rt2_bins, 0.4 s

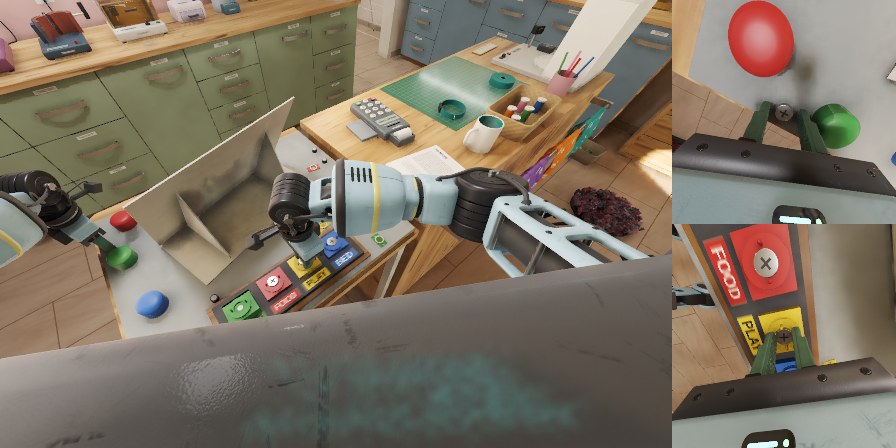R 401 20 64, 0 1 -100, 86 51 1, 23. L 535 520 33, 1 -1 -100, -64 -77 0, 39. Base. Head -9 54. Camera 106 -11 597, 58 -9 -81, -16 -99 0

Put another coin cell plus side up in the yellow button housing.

0 128 128 128 128 128 128 168 128 128 128 128 128 128 214 128 128 128 128 128
